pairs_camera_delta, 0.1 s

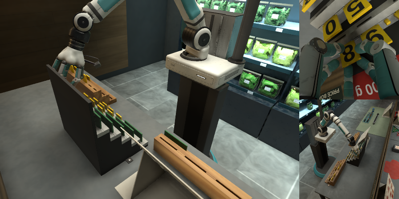R -345 -66 784, -37 90 23, -64 -7 -76, 31, tips 0 -26 146, 26 -6 147, 14 17 145, -15 17 146, -28 -6 147. Base. Camera 627, 3 -84 -55

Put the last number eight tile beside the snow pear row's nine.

position x=+0 y=-11 z=-8 rotation rx=+0.1 ry=+0.0 rz=+0.0 grip=+4 thumb thumb_x=+0 thumb_y=+2 thumb_z=+0 index index_x=-2 index_y=+0 index_z=+0 middle middle_x=+2 middle_y=+4 middle_z=+1 ring ring_x=-1 ring_y=+3 ring_z=+1 little little_x=+4 little_y=+0 little_z=+0 | base forward=+0 left=+0 turn_left=+0.0
